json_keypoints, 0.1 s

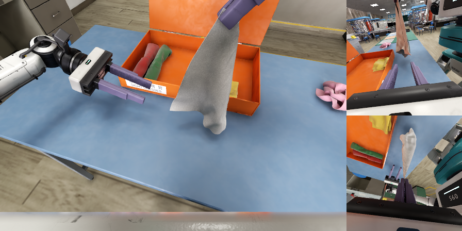R 400 -83 350, -2 62 -79, -100 -3 0, 2. L 452 81 134, -23 -92 -32, -97 25 -1, 46. Base. Head 0 55. Camera 142 0 460, 57 0 -82, 0 -100 0
{"right": {"points": [402.6, -157.2, 444.2, 411.1, -83.0, 349.6, 389.2, -83.6, 349.7]}, "left": {"points": [479.8, 191.4, 172.2, 419.8, 89.3, 134.0, 484.0, 72.8, 134.6]}, "base": [0.0, 0.0, 0.000], "head": [-0.001, 0.959]}

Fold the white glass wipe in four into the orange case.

{"right": {"points": [402.3, -157.1, 444.4, 410.3, -83.0, 349.8, 389.8, -83.5, 349.9]}, "left": {"points": [455.8, 180.9, 180.9, 409.0, 73.6, 141.8, 465.3, 63.6, 144.0]}, "base": [0.0, -0.1, 0.000]}
